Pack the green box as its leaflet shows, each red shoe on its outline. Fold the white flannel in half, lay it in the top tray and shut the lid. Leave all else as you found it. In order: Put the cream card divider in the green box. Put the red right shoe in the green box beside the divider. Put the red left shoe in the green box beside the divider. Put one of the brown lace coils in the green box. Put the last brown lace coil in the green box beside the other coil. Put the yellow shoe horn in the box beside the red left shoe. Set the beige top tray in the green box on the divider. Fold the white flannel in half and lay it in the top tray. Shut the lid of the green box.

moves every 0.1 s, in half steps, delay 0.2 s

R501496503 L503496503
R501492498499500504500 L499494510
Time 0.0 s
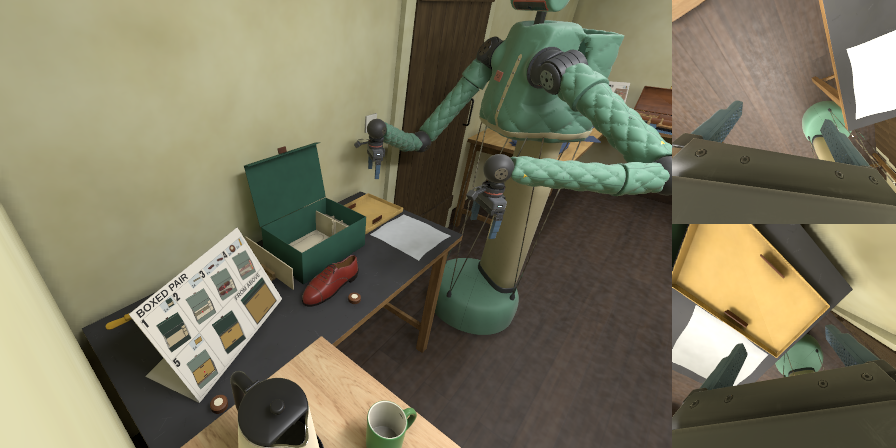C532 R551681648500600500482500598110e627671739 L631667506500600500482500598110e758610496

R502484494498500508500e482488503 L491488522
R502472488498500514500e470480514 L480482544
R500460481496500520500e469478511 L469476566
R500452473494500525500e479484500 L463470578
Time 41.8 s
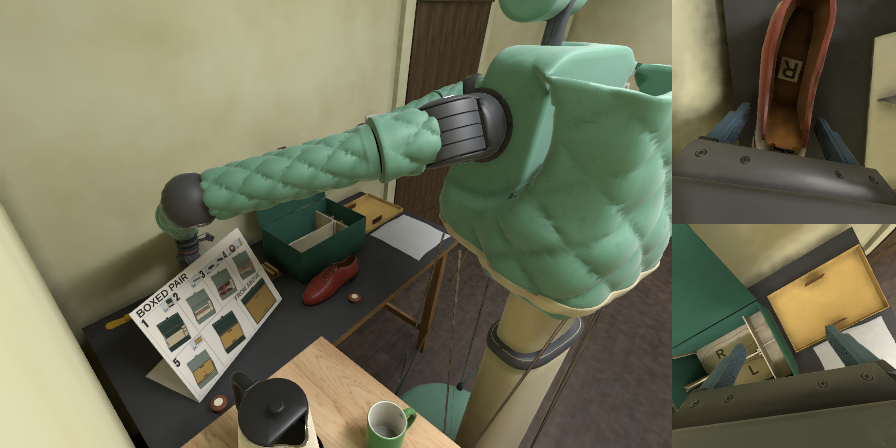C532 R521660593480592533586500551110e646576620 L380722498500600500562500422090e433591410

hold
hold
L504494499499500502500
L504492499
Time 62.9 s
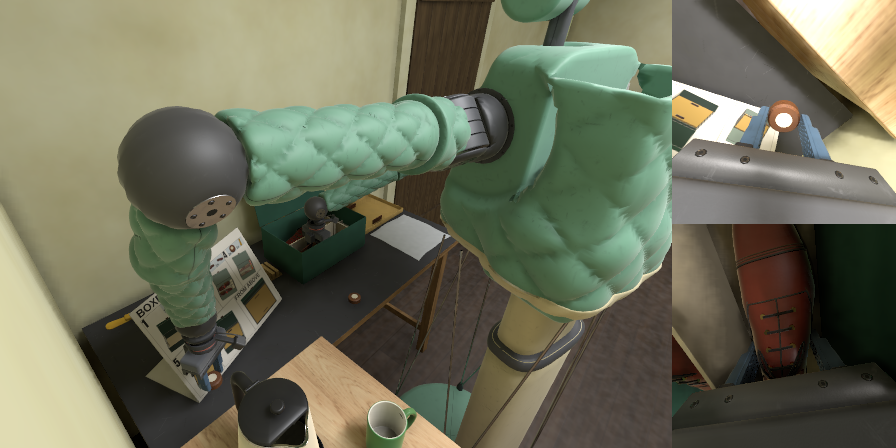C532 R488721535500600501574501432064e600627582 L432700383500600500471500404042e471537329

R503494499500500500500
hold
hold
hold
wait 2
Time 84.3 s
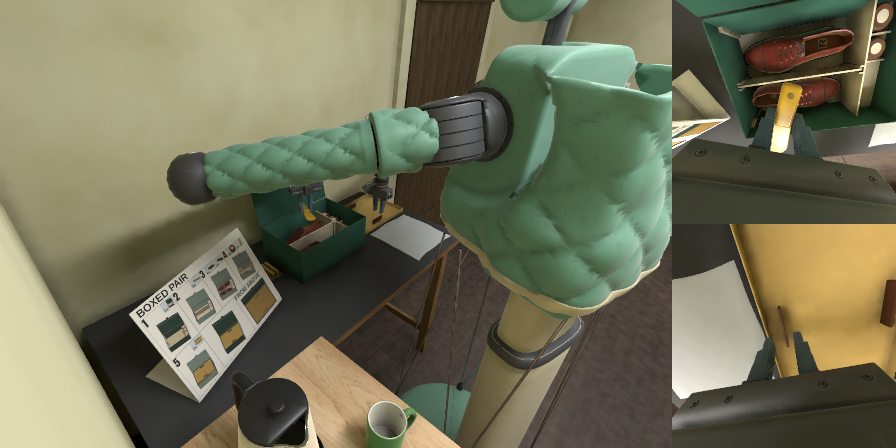C532 R557714614500600500428500569026e657581621 L480671540500600500590500544024e432586426

L588516572502478501500
L587518570502478501500
L587522570500476500500e539544609
L583526568500474500500e543542604
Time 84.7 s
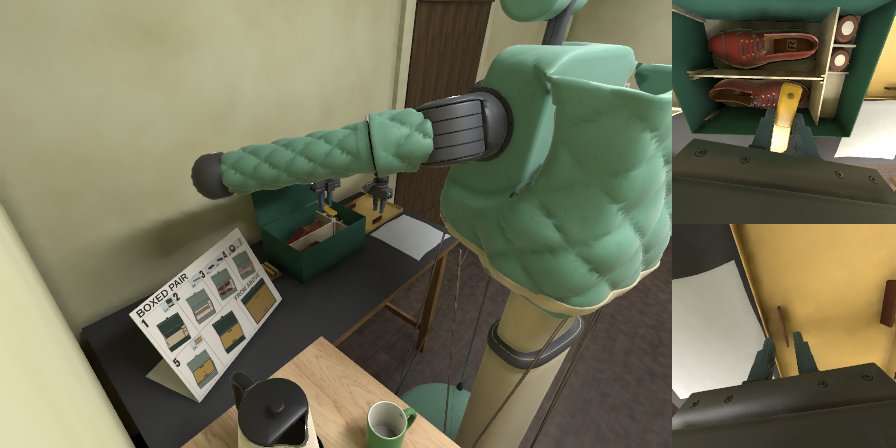C532 R557714614500600500428500569026e657581621 L498676555500600499581500559024e436595448

L570532558502480501500e542540587
L551538539
L529548522
L512562508
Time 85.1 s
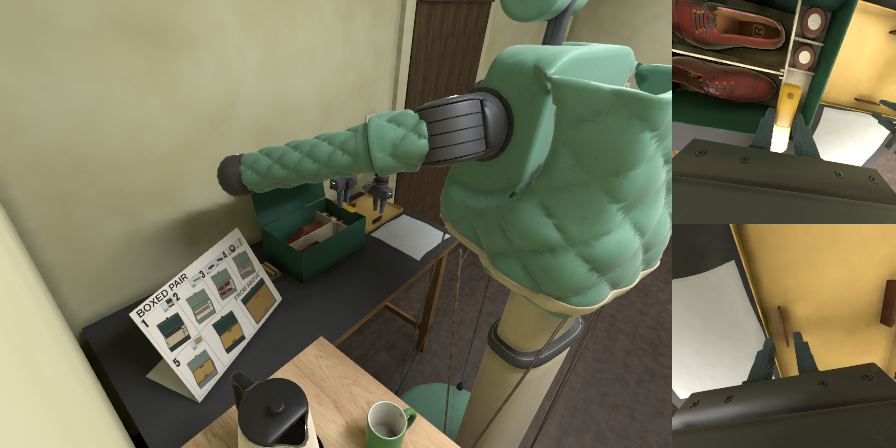C532 R557714614500600500428500569026e657581621 L515682569500600499570500572024e444603468

L503570499
L499570496
L501568496500500500500e519530512
L501566498
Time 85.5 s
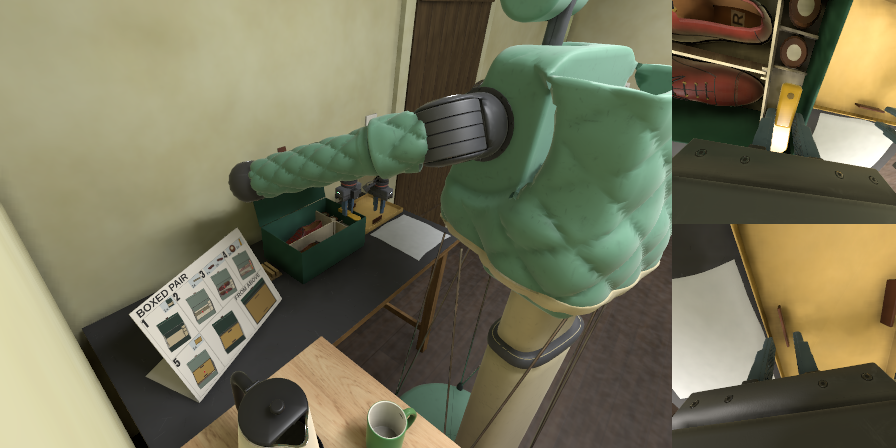C532 R557714614500600500428500569026e657581621 L519695573500600500569500572024e448611472

L500554500
L503536499
L503518499
hold
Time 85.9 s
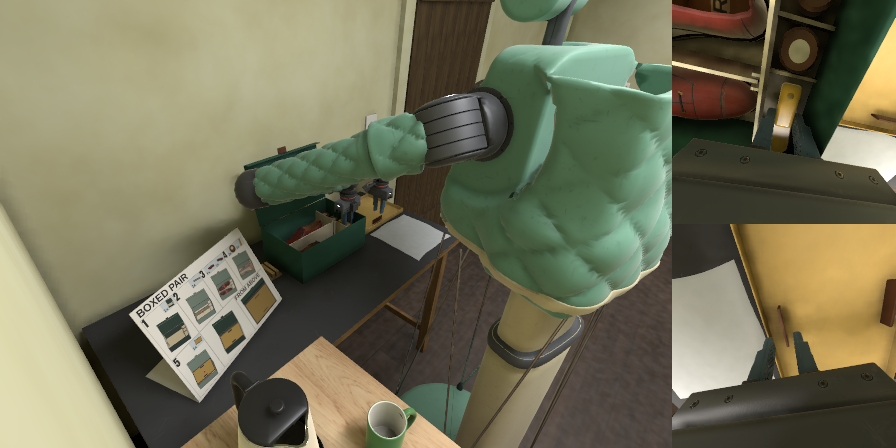C532 R557714614500600500428500569026e657581621 L519708572500600499569500572024e451616472

hold
hold
hold
L501498498
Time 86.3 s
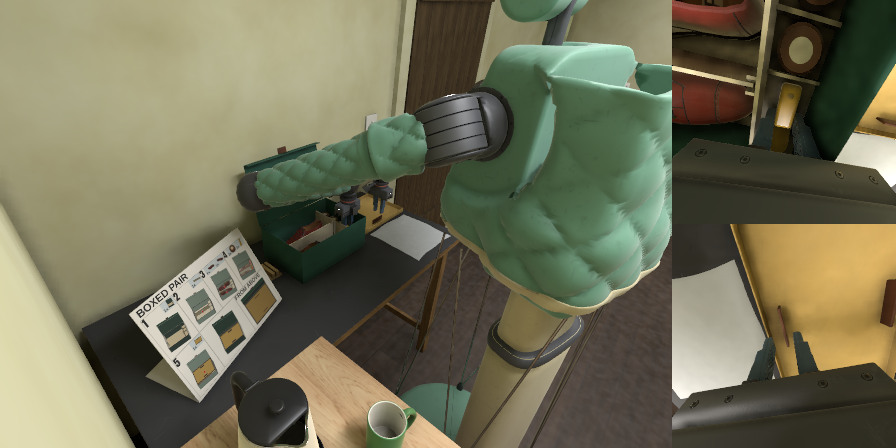C532 R557714614500600500428500569026e657581621 L519712572500600500569500572024e452618472

L499500497
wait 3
L503496499500500500510
L503498499500500500504
hold
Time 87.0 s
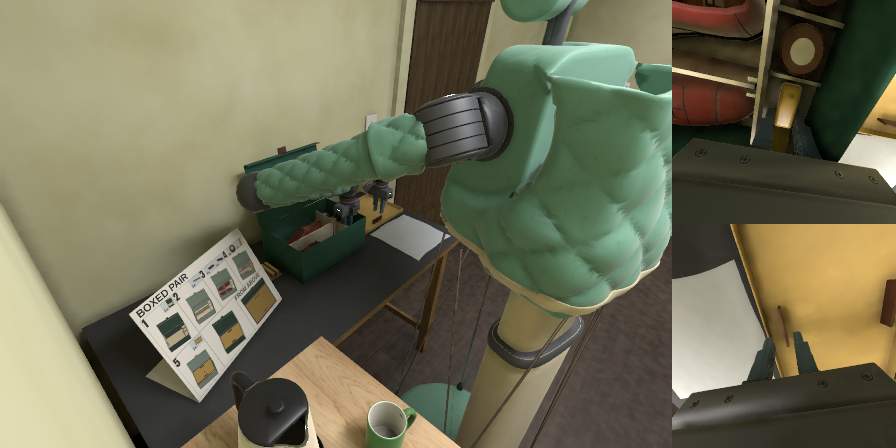C532 R557714614500600500428500569026e657581621 L518712572500600500569500572024e452618472

L501498498
hold
hold
R501504498 L503488499
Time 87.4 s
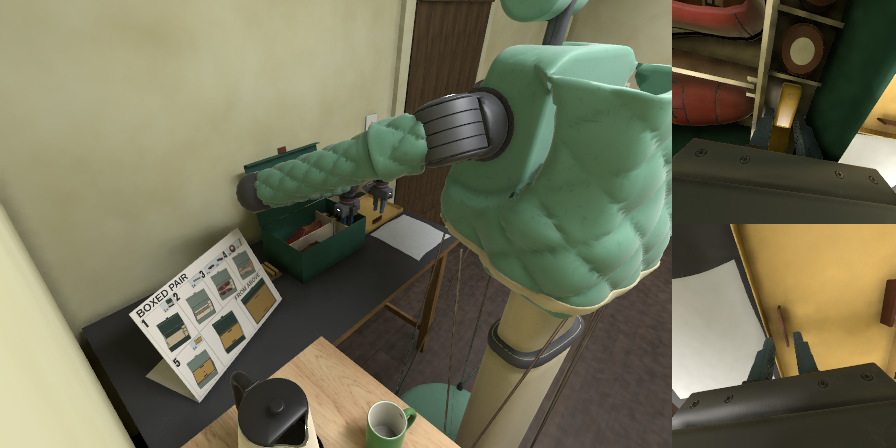C532 R557714614500600500428500569026e657581621 L518712572500600500569500572028e452618472

R499516497 L503472499
R499530496 L501456498
R500544494 L501444498e493476510
R501546496 L500438500e491472510
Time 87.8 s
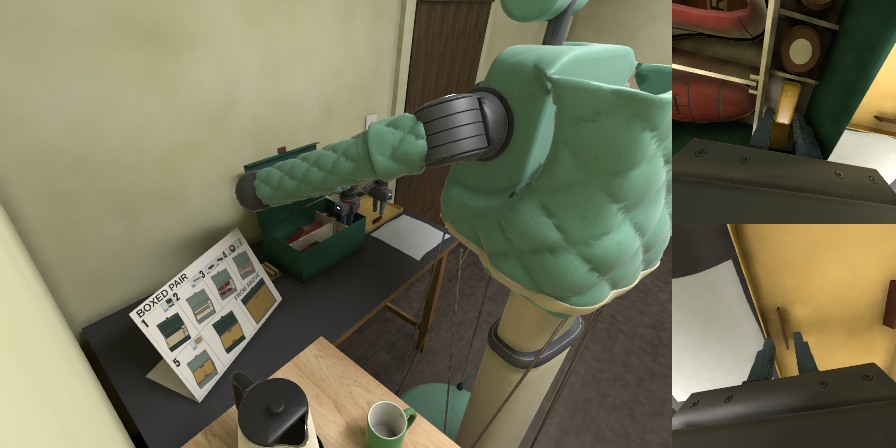C532 R556717614500600500428500569026e656582620 L518709572500600500569500572028e451617472

R501538498 L500434500e491474508
R503524499500500500474 L501434498e493476508
L503432499e493474510
R501490498 L502440494
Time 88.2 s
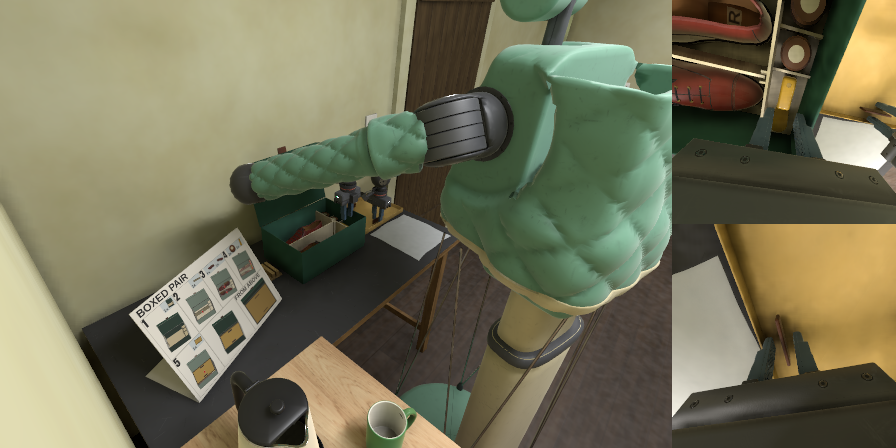C532 R556726614500600500428500569026e654589619 L518696572500600500569500572028e448611472

R501476498 L498446487
R503454499 L486460466
R503432499e504466508 L473474439
R501418498e508458509 L463490417
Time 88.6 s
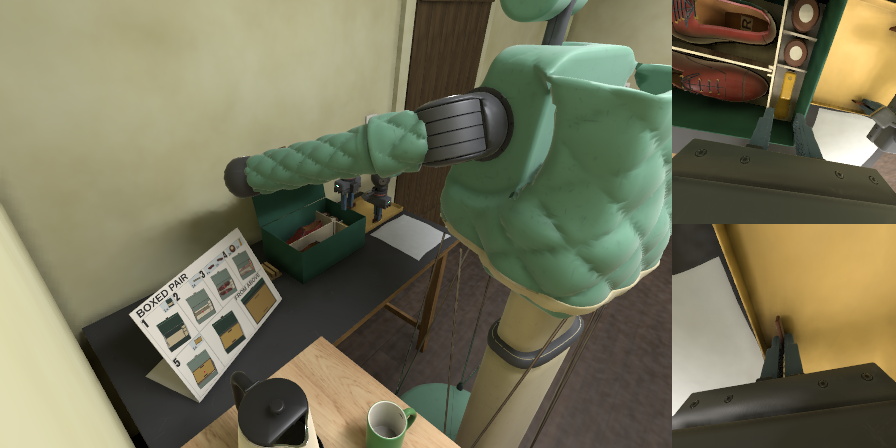C532 R556724614500600499427500569004e654588619 L518684571500600500569500572028e446606471

R499412497e506456508 L455500404
R501422496 L454506399
R503440499 L454508399
R504468501 L455508404e480478410
